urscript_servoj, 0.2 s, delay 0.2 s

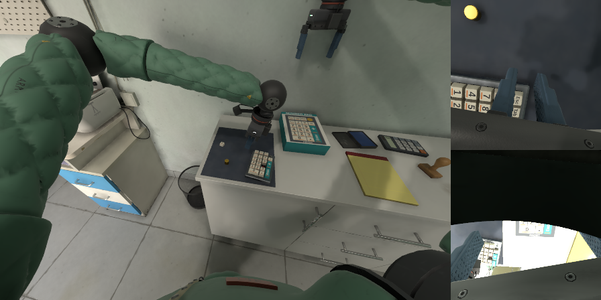R joints 131 57 -114 98 -68 98 -142, 740 -406 327, 0 0 -100, 0 -100 0, 110. L joints 106 10 -102 113 -84 87 -18, 573 -154 63, 10 18 -98, 87 -49 0, 22. Torso joints 463. Camera 142 -14 465, 71 -7 -70, -11 -99 0
servoj([2.2925, 0.9959, -1.9866, 1.7145, -1.1788, 1.7173, -2.4748]) # right
rq_move(0) # right
servoj([1.8418, 0.1672, -1.7822, 1.9654, -1.4585, 1.5171, -0.3219]) # left
rq_move(204) # left
set_torso([0.463])

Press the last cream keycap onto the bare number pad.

servoj([2.2909, 0.9988, -1.9875, 1.7145, -1.1799, 1.7162, -2.4773]) # right
servoj([1.8428, 0.3467, -1.8292, 1.9953, -1.5285, 1.4880, -0.5988]) # left
